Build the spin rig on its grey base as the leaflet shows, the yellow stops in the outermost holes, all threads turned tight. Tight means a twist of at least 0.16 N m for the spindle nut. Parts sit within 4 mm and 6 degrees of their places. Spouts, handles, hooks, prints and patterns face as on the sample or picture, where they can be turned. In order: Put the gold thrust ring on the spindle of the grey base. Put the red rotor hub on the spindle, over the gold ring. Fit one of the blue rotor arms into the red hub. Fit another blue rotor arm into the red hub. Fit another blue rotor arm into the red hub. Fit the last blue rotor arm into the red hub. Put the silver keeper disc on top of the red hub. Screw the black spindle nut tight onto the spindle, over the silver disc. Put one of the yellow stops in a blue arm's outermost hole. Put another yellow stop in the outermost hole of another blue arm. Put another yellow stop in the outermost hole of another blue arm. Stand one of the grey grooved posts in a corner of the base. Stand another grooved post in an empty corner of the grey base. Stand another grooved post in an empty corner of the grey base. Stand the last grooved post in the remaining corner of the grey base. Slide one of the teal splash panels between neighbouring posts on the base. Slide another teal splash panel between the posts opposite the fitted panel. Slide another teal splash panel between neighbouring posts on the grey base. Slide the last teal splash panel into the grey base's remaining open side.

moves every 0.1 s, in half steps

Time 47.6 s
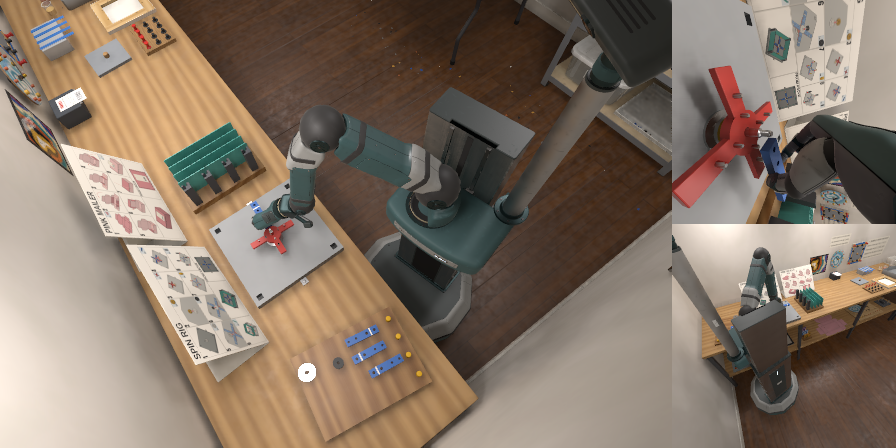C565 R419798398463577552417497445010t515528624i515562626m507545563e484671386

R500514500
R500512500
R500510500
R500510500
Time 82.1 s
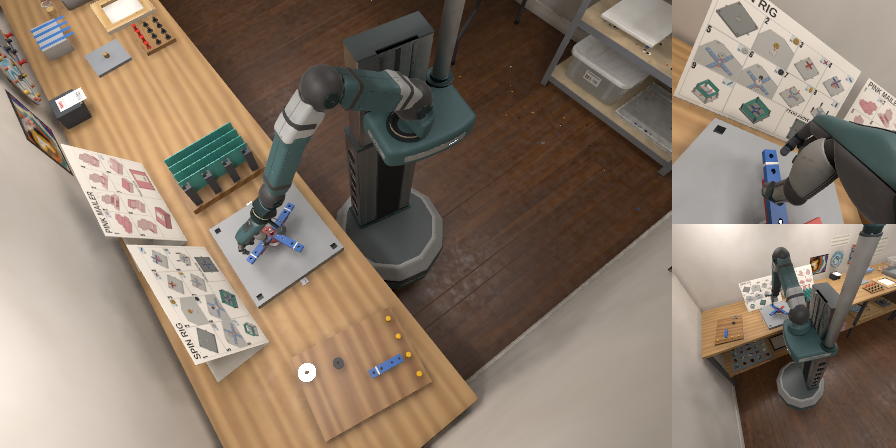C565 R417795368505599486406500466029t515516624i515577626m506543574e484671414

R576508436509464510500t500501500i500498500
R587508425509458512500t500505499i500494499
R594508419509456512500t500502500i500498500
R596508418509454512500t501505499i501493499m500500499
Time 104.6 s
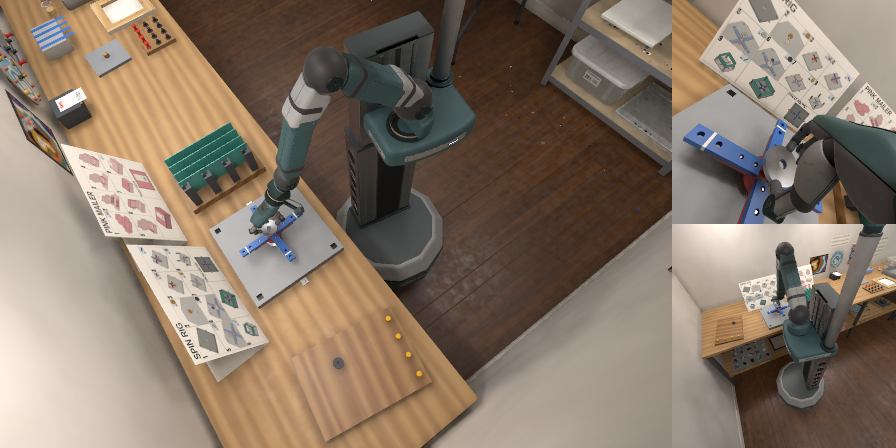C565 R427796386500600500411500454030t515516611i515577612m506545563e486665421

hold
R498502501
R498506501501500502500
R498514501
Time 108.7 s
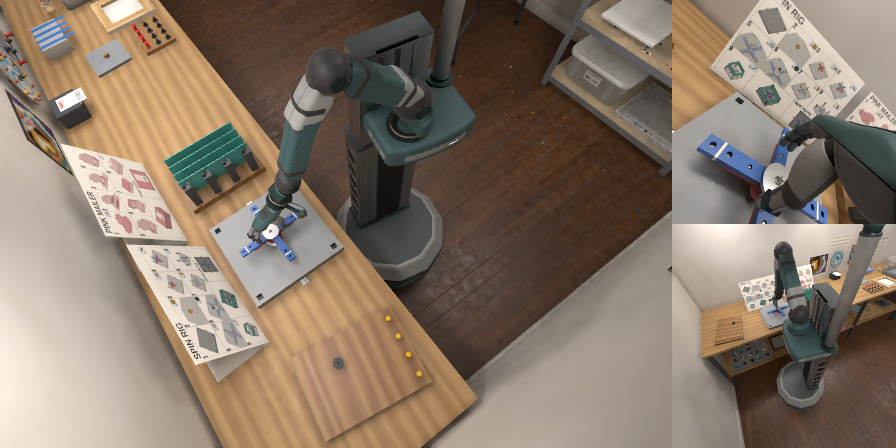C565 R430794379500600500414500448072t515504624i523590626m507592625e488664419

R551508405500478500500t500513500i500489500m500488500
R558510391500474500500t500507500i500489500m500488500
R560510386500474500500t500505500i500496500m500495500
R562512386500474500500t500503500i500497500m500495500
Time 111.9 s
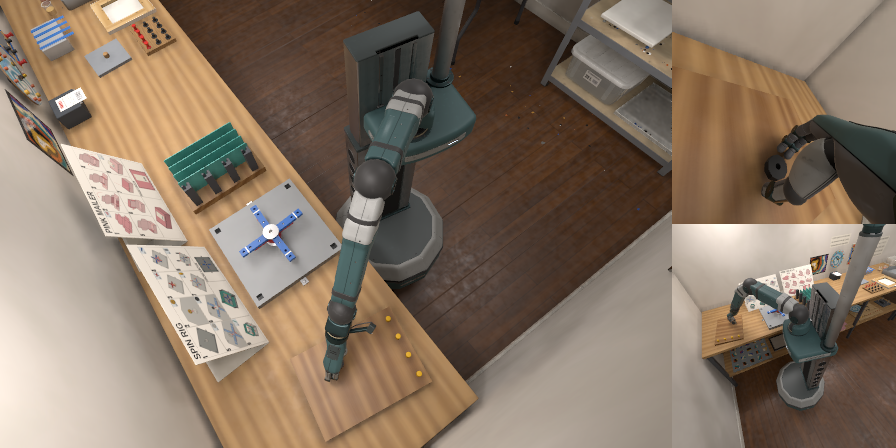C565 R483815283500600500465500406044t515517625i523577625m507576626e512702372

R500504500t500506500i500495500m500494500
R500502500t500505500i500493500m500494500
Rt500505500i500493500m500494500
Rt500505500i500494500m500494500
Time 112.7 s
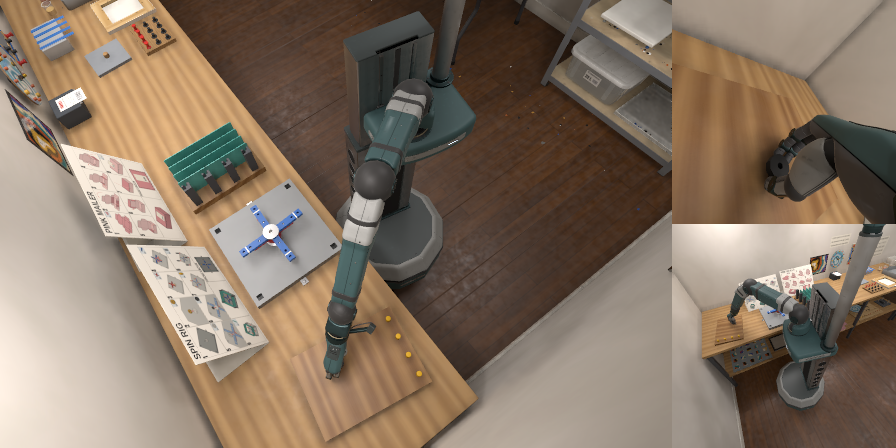C565 R483816283500600500465500406027t515524624i524566626m507566626e512703372

hold
R500498500i499494499m499494498
R500490500
R500480500
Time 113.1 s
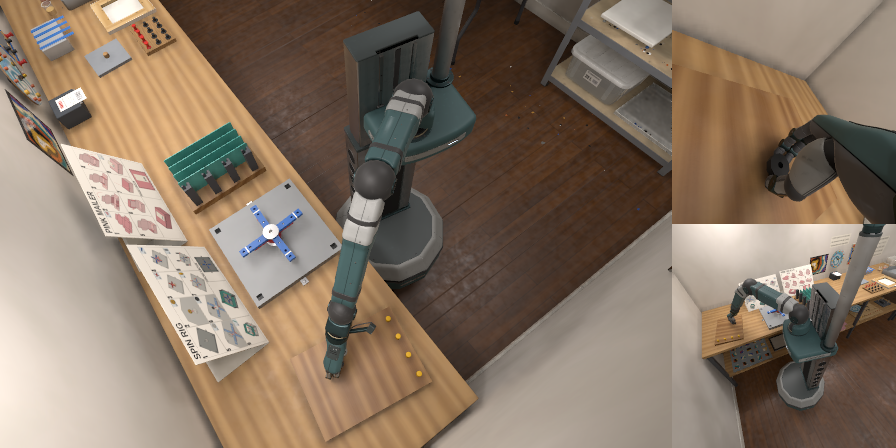C565 R483815283500600500465500406026t515525624i524567626m506566626e512702372

R500470500
R500464500
R500464500
R500470500
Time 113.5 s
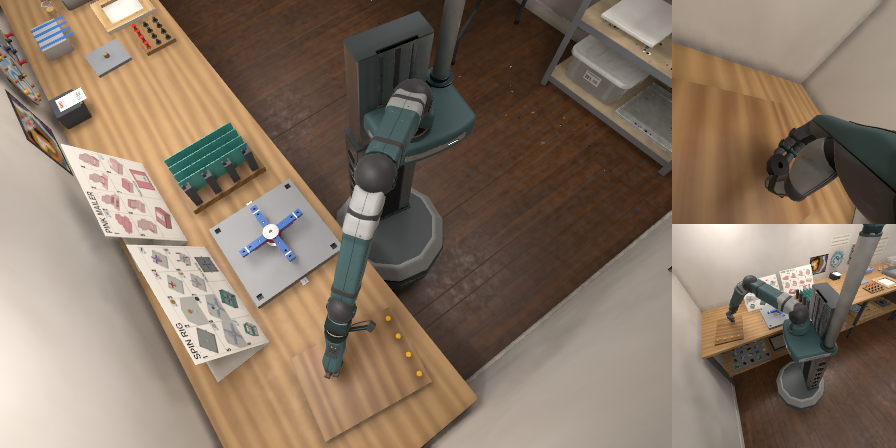C565 R483808283500600500465500406026t515525624i524566626m506566626e512697374

R500482500
hold
hold
hold
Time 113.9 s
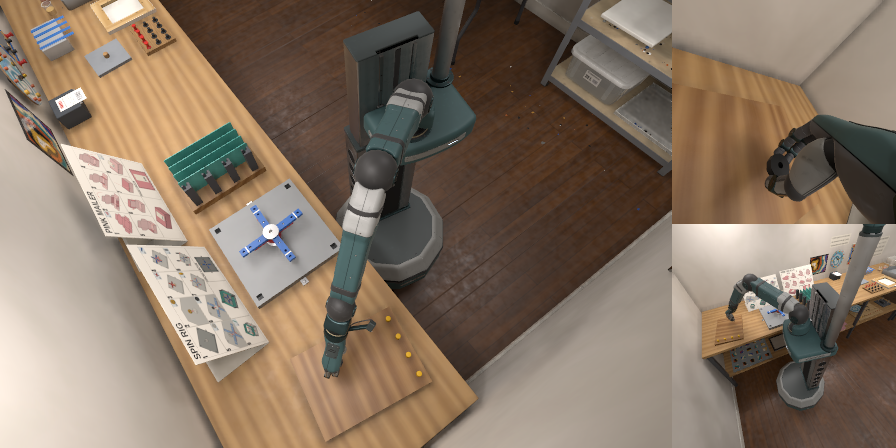C565 R483806283500600500465500406026t515525624i524566626m506566626e512695374

R491496519500502500500
R478492543500506500500
R462488573500510500500
R451486594500514500500
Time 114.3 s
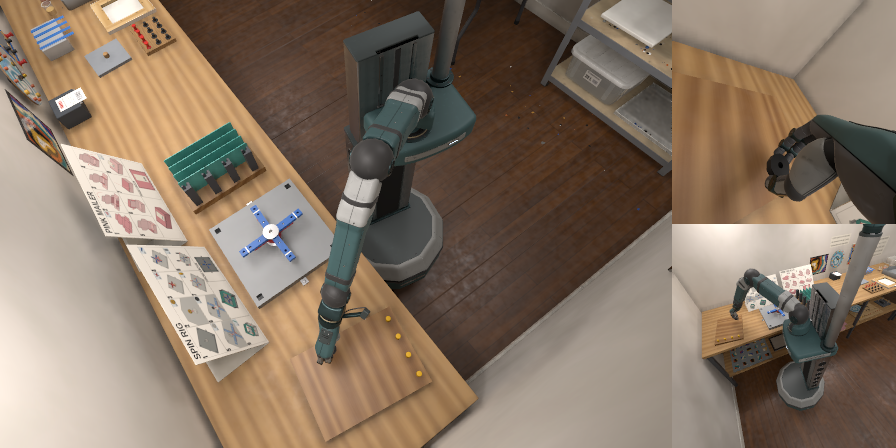C565 R477804294500600500460500408026t515525624i524566626m506566626e510689378

R443484604500516500500
R440484609502518499500t502514497i499492498m500493498
R439484612502520499500t502516496m500492497
R439484612502520499500t502517496i498491497
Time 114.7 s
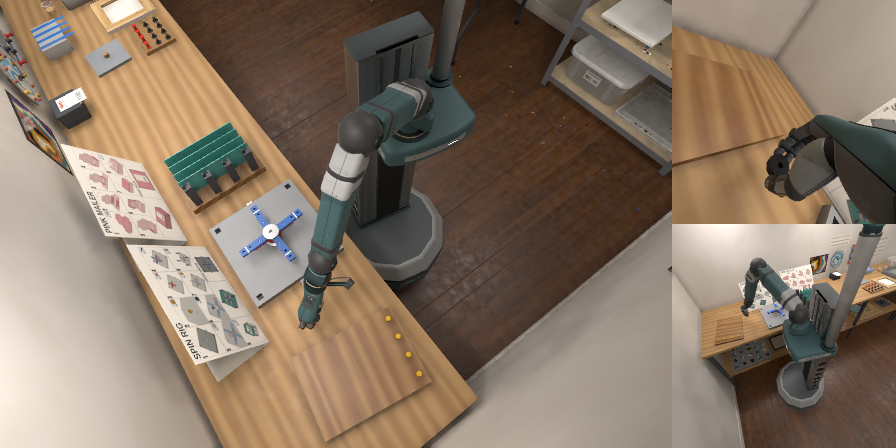C565 R464800318500600499447500415026t516525624i524566626m506566626e504678387

R439484612502520499500
R437484612502522499500
R437484612500524500500i499492498
R437484612500524500500
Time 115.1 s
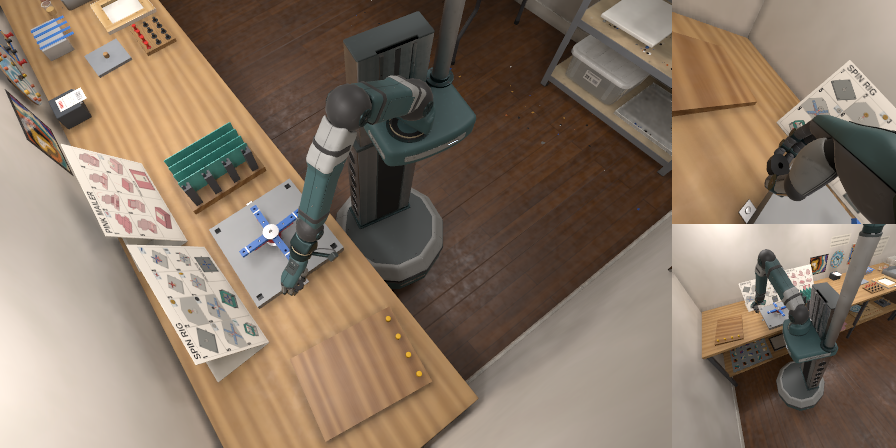C565 R451797341500600499434500425026t516525624i524566625m506566625e498670399

R437484612502524499500
R437484612502524499500
R436484615502526499500
R435484613500526500500
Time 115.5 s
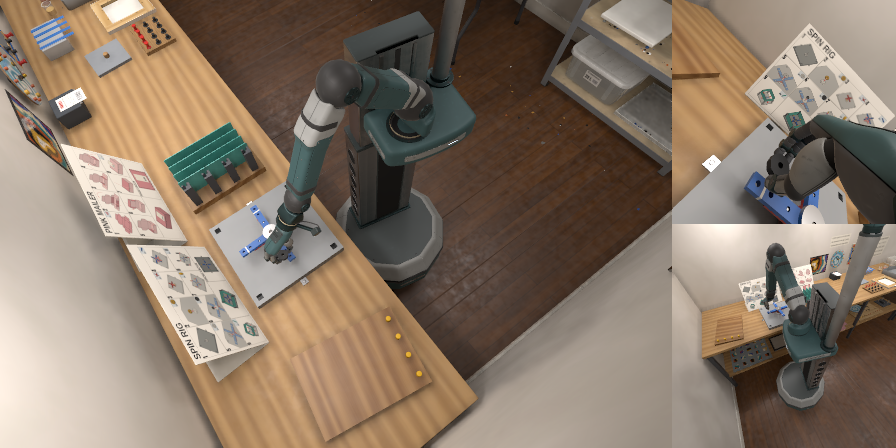C565 R438793365501600500421500439026t516525624i524566626m506566625e493664411

R439484612501526502500
R443486604501524502500
R455498580502518499500
R470508551502512499500
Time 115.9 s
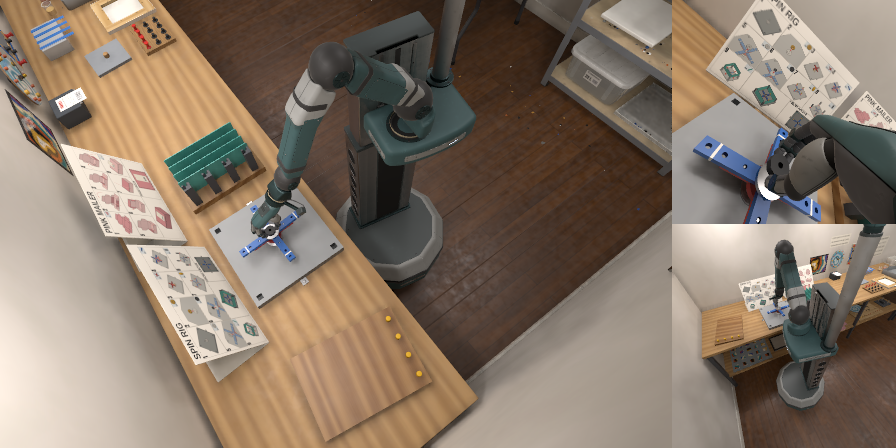C565 R428792384500600500412500452026t516525624i524566626m506566625e489662421

R483508527
hold
hold
hold
R500502500
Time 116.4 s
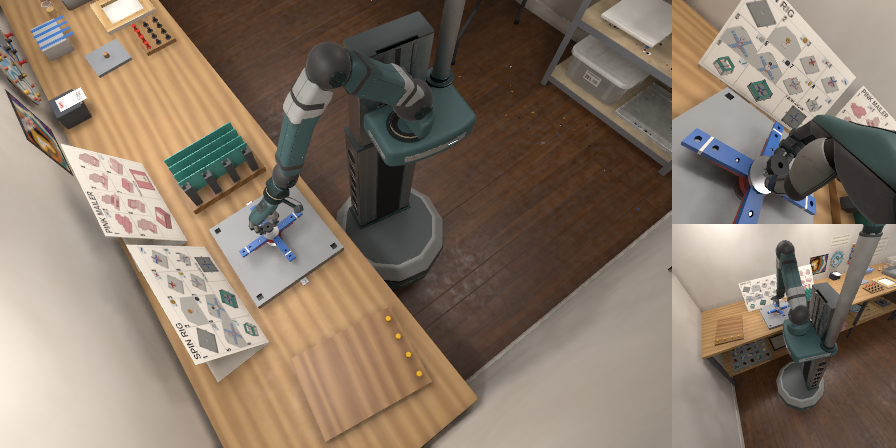C565 R426792386500600500411500454026t516525624i524566626m506566625e488662422

R500504500500502500500
R500508500
R500510500
R502512499t500517496
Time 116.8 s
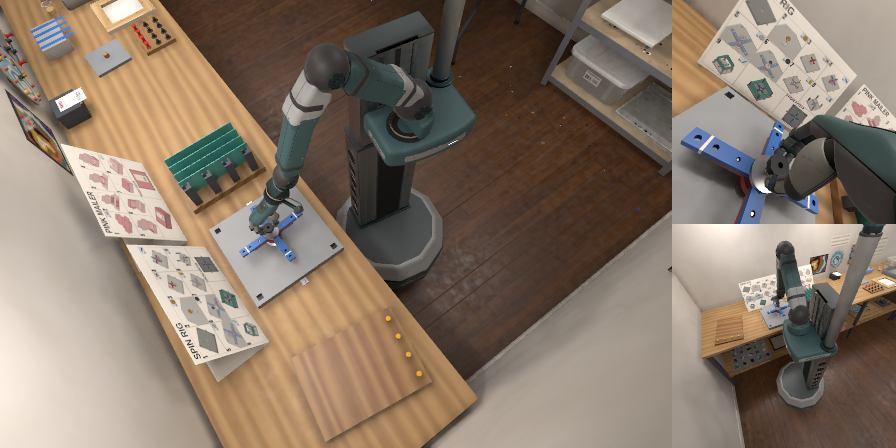C565 R426794386500600500411500454026t516525624i524566626m506566625e487664422

R502512499500500500500
R500512500
R500510500
R500506500
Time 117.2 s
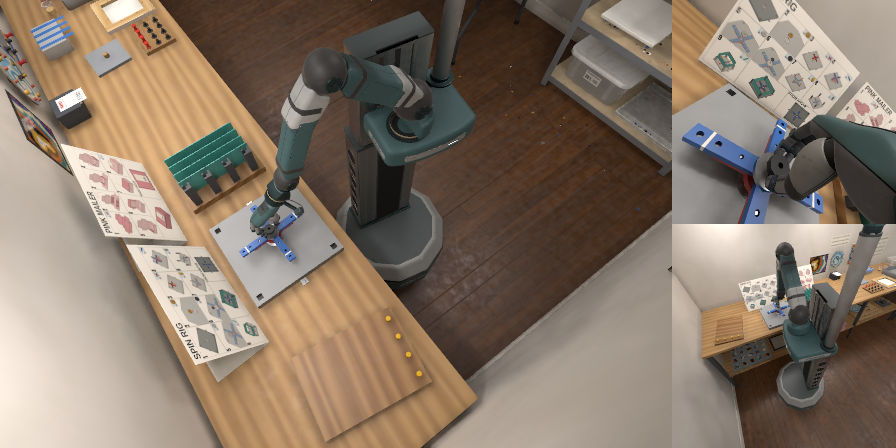C565 R427797386500600500411500454026t515525625i524566626m506566625e485665421

R500502500
hold
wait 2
R494502477500496500500t501513497i499494498m500494498
R486504456500492500500t500504499i500498499m500498499
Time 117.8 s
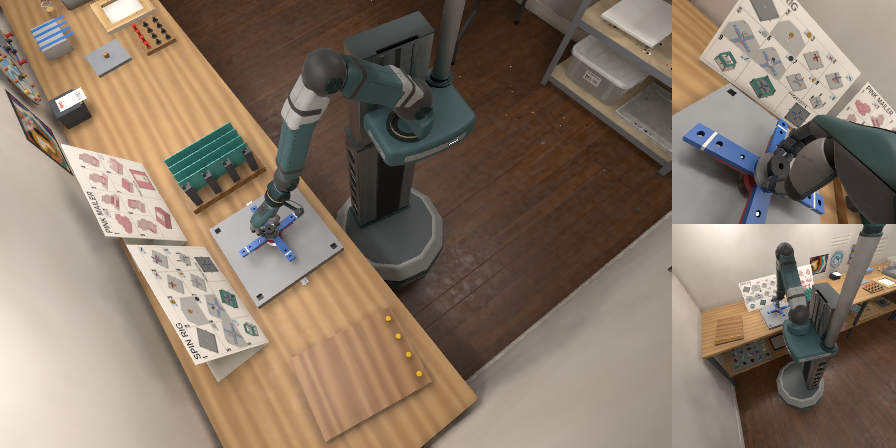C565 R427797385501600500412501453025t514524625i523563625m506565625e485666420

R469502453t501500500i500504501m500502500
R451502465t500501500i501508502m500506501
R448502493501502502500t497499499i500508501m500508501
R455502518500506500500t495490499i500515500m500515500
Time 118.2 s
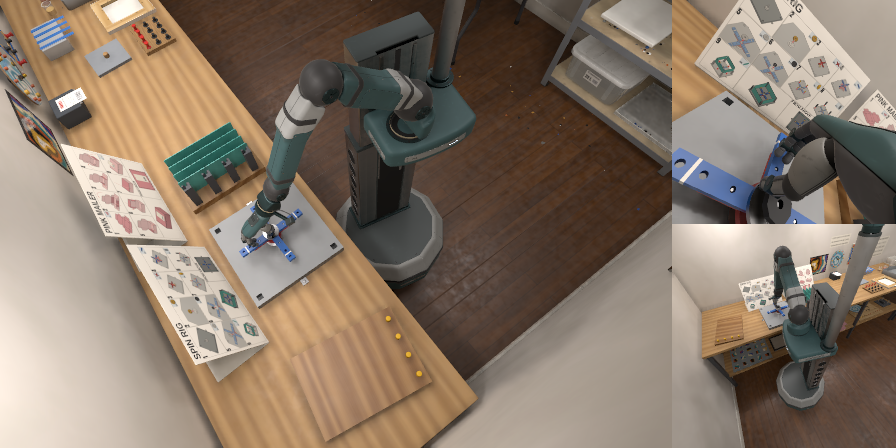C565 R419798378500600500412500452032t521522625i524569626m506569625e483670418

R472502534500508500500t492487499
R493502541500508500500t490483499
R520504536t491482499
R537504523t496482499
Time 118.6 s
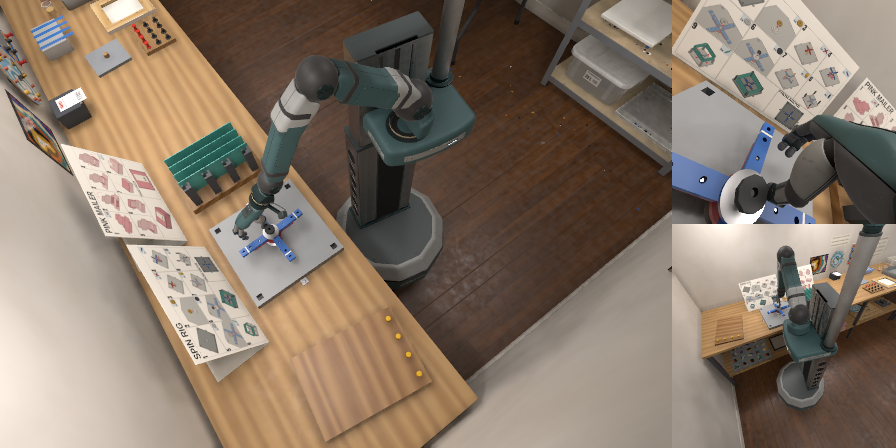C565 R414797385501600500410501457049t512517623i524581626m506581625e481669421

R541502499501496502500t501487500
R536500480501494502500t503499501
R522500465500492500500t504507501
R504500460500492500500t503509501
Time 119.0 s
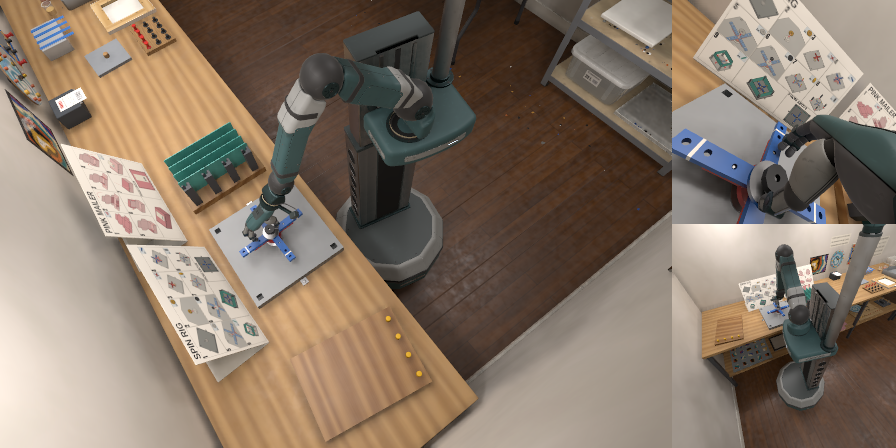C565 R423798382500600500412500453062t512504624i524582626m506581625e484668419

R484500463t503508501
R467498476t502510501
R458498497500504500500t500513500
R459498515500506500500t496513500
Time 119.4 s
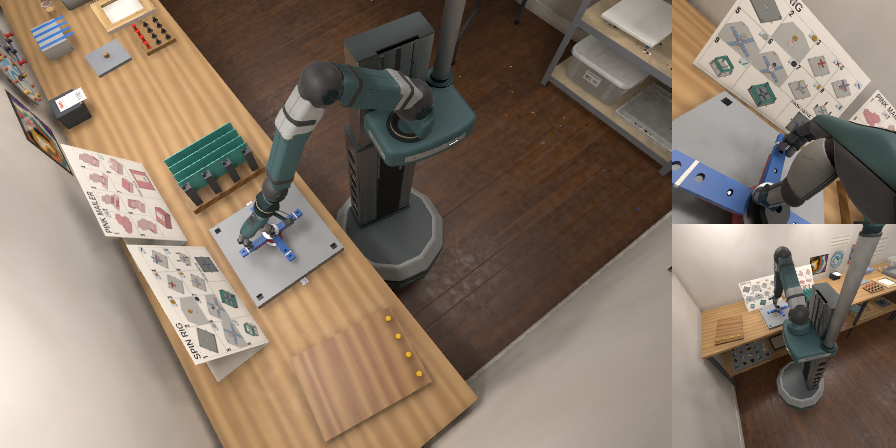C565 R419798377500600500413500451060t521506625i524582626m506581625e482670417

R474500536500508500500t491509499
R496502545500508500500t490502499
R519502538t491496500
R535502524t494492500
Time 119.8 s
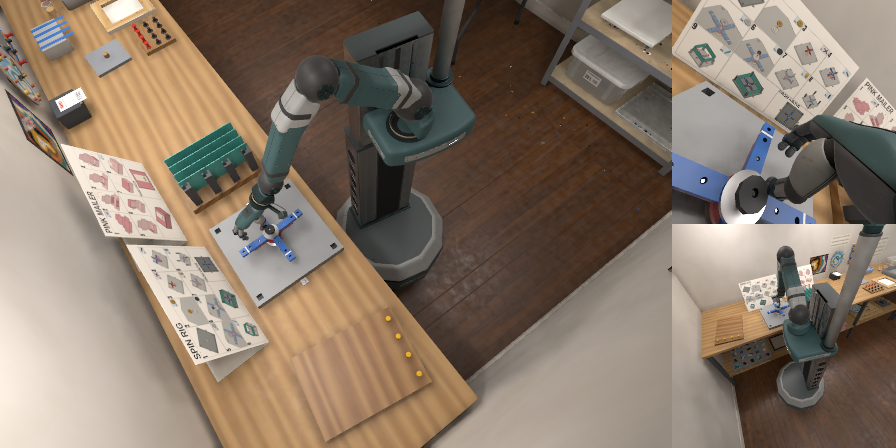C565 R415798385500600500410500457043t513523623i524582626m506581625e481670421

R544502501500496500500t498490501
R540502481500492500500t502490501
R524500465500492500500t506491501
R503500458500492500500t510496501
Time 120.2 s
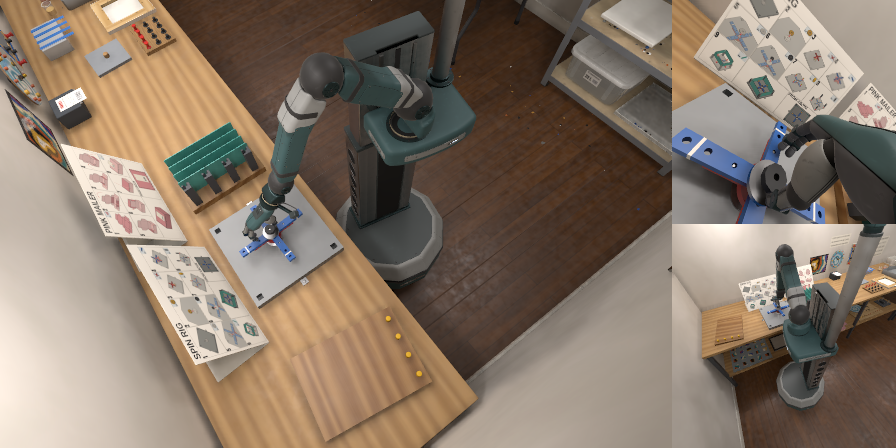C565 R423798383500600500412501453059t506508624i524582626m506581625e484668419

R482500463t511502501
R465500476498500501500t508507501
R457500495498504501500t504511500
R459500517498506501500t499513500
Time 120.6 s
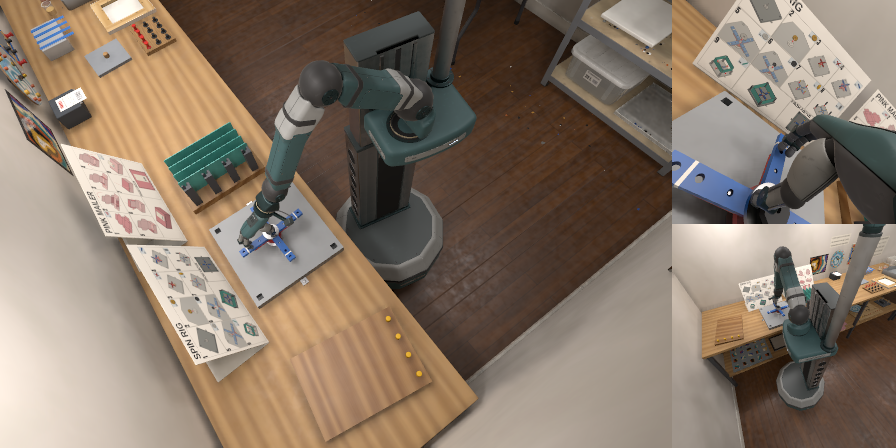C565 R418798377501600500412501452061t524505624i524582626m506581625e482671417

R473498536500508500500t494511500
R494502545500508500500t492504500
R521504538t490497500
R540504524t490492501
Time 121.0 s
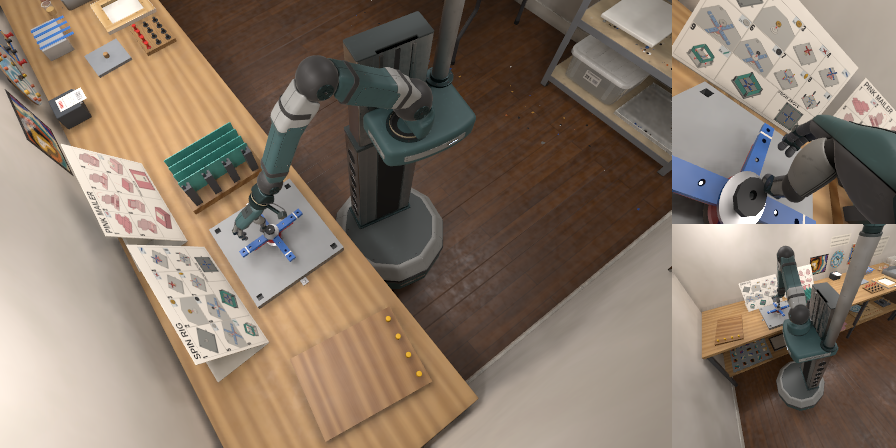C565 R415797385500600500410500457042t518525623i524582626m506581625e481670421

R546504502500496500500t493488501
R543504484500492500500t498486501
R527502484t505488501
Rt509494501
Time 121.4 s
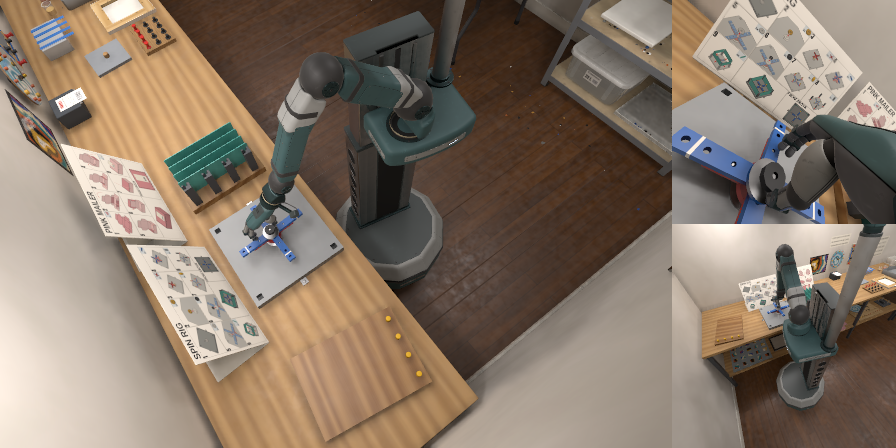C565 R423798384500600500411500454057t507509624i524582626m506581625e483668420

Rt509498501
Rt506501500
Rt503503500
Rt500505500
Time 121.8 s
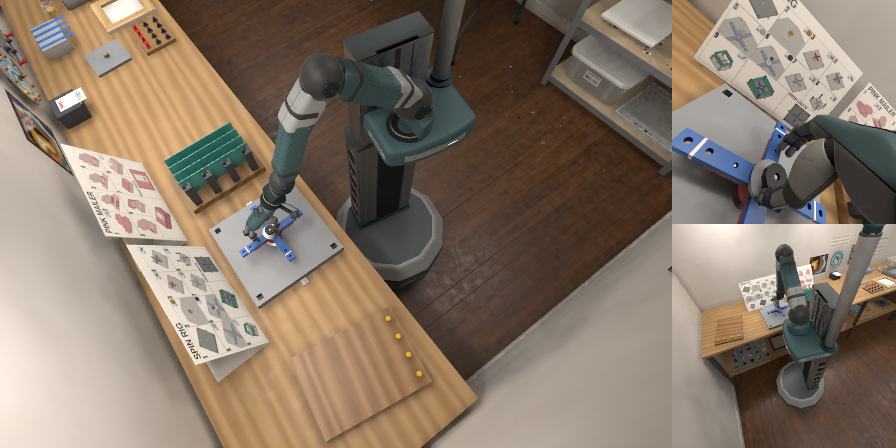C565 R423798384500600500411500454058t516508624i524582626m506581625e484668420

R501500502
Rt500505500
Rt500505500
Rt499505500
Rt499506500
hold
R497500490500498500500t499506500
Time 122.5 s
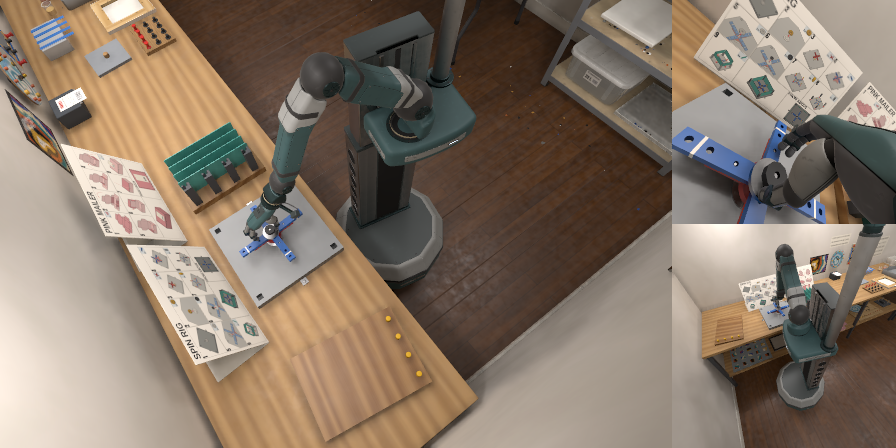C565 R423798384500600500411500454056t516511625i524582626m506581625e484667420

R500500475500496500500
R493500465500494500500t500507500
R480500464t502509500
R468498475t501511499
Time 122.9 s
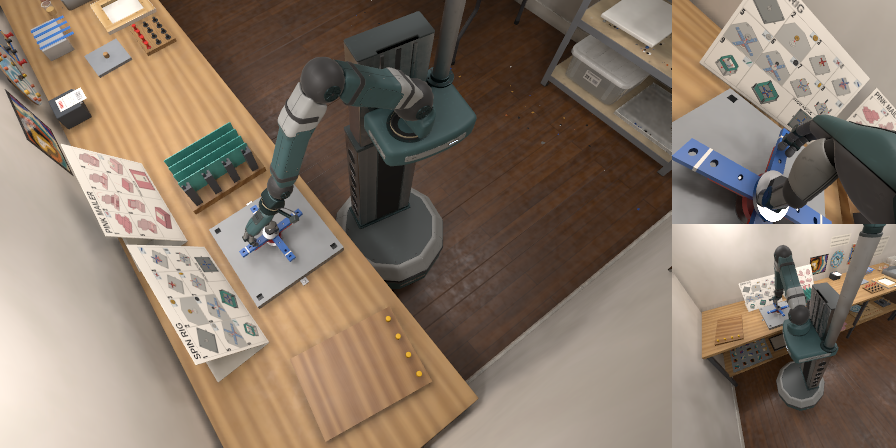C565 R422798379501600500413501451059t517507625i524582626m506581625e483669417

R462500491t498512499
R463500510501504502500t495510499
R472500526500506500500t492504499
R486500533500508500500t492499500
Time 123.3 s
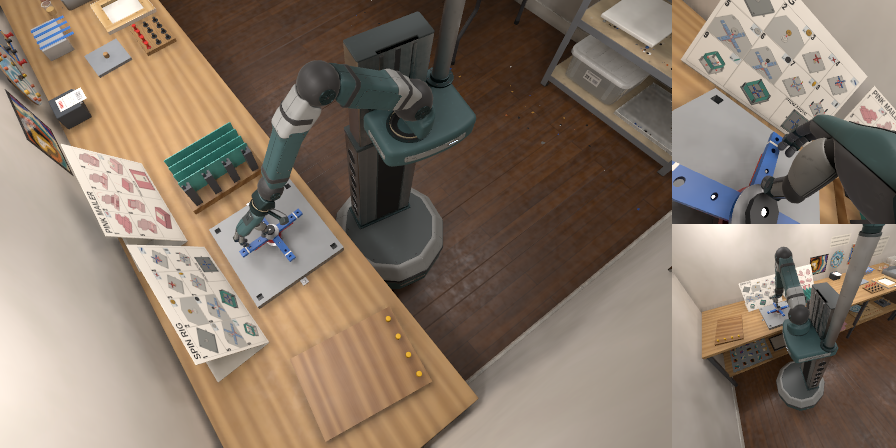C565 R415798380500600500411500454044t518522623i524582626m506581625e481671419

R501502535500506500500t493495500
R516500529t496493501
R529500521t498492501
R532500510t501492501
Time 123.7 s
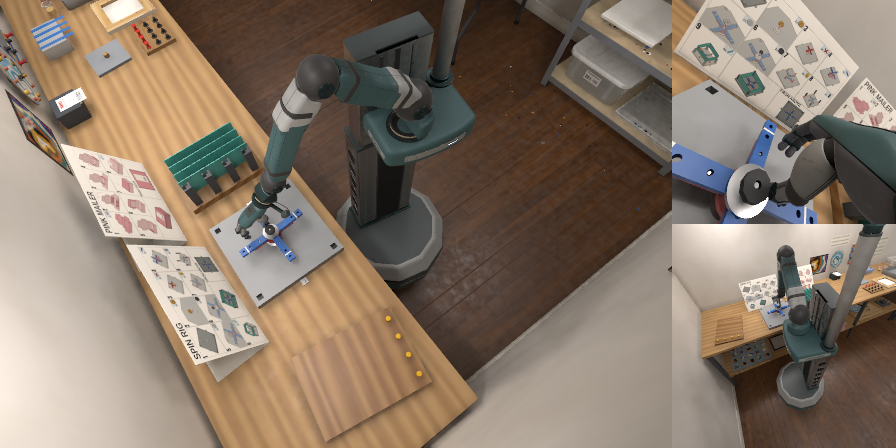C565 R417798386500600500410500456049t510518624i524582626m506581625e482669421

R534502495500496500500t503493500
R529500478500494500500t505494500
R518500468500492500500t507496500
R503500464500494500500t508499501
